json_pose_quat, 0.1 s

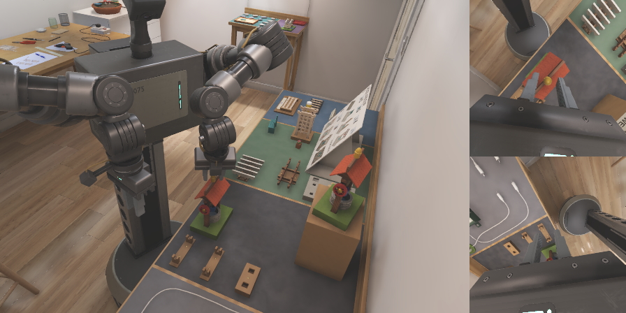R 421 -240 251, 0 0 -100, -98 -18 0, 26. L 398 17 202, -28 18 -94, 56 83 -1, 36. Base. Camera 966 -436 823, -58 55 -60, 65 76 6
{"right": {"position": [0.421, -0.240, 0.251], "rotation": [0.000, -0.770, 0.638, -0.001], "gripper": 0.026}, "left": {"position": [0.398, 0.017, 0.202], "rotation": [0.163, -0.290, -0.942, -0.046], "gripper": 0.036}, "base": [0.000, 0.000, 0.000]}

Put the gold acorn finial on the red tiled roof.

{"left": {"position": [0.397, 0.019, 0.224], "rotation": [0.162, -0.286, -0.943, -0.050], "gripper": 0.076}, "base": [0.000, 0.000, -0.001]}
